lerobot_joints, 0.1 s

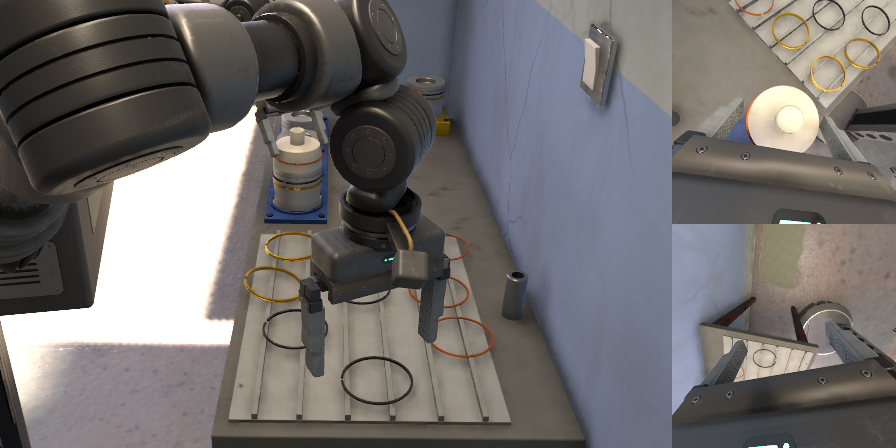R joints 149 51 -137 120 -77 30 -138, 418 -402 271, 0 0 -100, -97 -26 0, 110. L joints 111 80 -115 107 -55 24 -121, 468 423 137, 23 -54 -81, -91 -42 3, 107. Torso joints 691. Base. Camera 270 -943 700, 17 86 -47, 98 -19 2
{"right_j1.pos": 149.3, "right_j2.pos": 51.4, "right_j3.pos": -136.9, "right_j4.pos": 120.1, "right_j5.pos": -77.1, "right_j6.pos": 30.4, "right_j7.pos": -137.7, "right_grip.pos": 100, "left_j1.pos": 110.7, "left_j2.pos": 79.6, "left_j3.pos": -114.7, "left_j4.pos": 107.2, "left_j5.pos": -55.4, "left_j6.pos": 24.5, "left_j7.pos": -120.8, "left_grip.pos": 97, "t1.pos": 691.0, "forward.pos": 0.0, "left.pos": 0.0, "turn_left.pos": 0.0}

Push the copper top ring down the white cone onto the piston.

{"right_j1.pos": 149.3, "right_j2.pos": 51.4, "right_j3.pos": -136.9, "right_j4.pos": 120.1, "right_j5.pos": -77.1, "right_j6.pos": 30.4, "right_j7.pos": -137.7, "right_grip.pos": 100, "left_j1.pos": 111.4, "left_j2.pos": 80.7, "left_j3.pos": -113.2, "left_j4.pos": 112.1, "left_j5.pos": -56.2, "left_j6.pos": 17.1, "left_j7.pos": -110.9, "left_grip.pos": 97, "t1.pos": 691.0, "forward.pos": -0.1, "left.pos": 0.0, "turn_left.pos": 0.0}
